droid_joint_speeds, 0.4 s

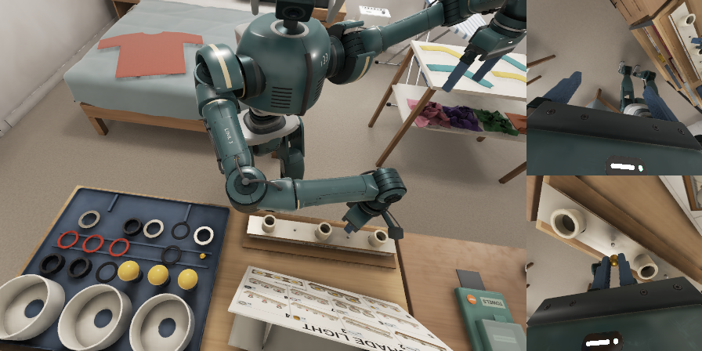R joints 79 11 -80 81 -103 96 57, 481 -2 99, 0 -2 -100, 20 -98 2, 15. L joints 149 63 -112 102 -57 115 -139, 351 332 401, 0 0 -100, 0 -100 0, 110. Torso joints 435. Base. Camera 609 -397 736, -50 31 -81, 45 89 7

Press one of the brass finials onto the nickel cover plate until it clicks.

[-0.04, -0.02, -0.04, -0.02, -0.05, -0.05, 0.00, 0.93, 0.00, 0.00, 0.00, 0.00, 0.00, 0.00, 0.00, 0.00, 0.000, 0.000, 0.000, 0.000]
